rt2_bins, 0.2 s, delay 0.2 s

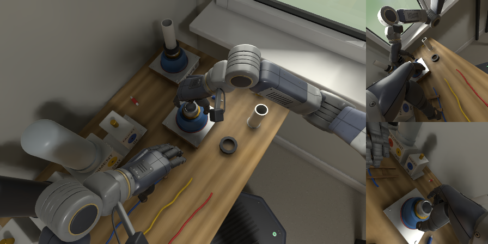R 481 -32 111, 0 0 -100, 73 68 0, 49, tips 15 3 125, 15 91 126, 6 43 74, -10 41 65, -21 39 59. L 330 136 152, -3 -3 -100, -29 96 -2, 96, tips 15 19 119, 21 -113 120, 4 -113 121, -12 -114 118, -28 -111 98. Base. Camera 226 90 654, 38 -13 -91, -49 -87 -9

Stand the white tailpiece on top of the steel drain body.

0 108 97 133 128 128 130 125 128 128 128 128 128 128 128 128 128 128 128 128 128 128 128 128 128 128 128 128 128 0 128 128 128 128 128 128 128 128 128 128 128 128 128 128 128 128 128 128
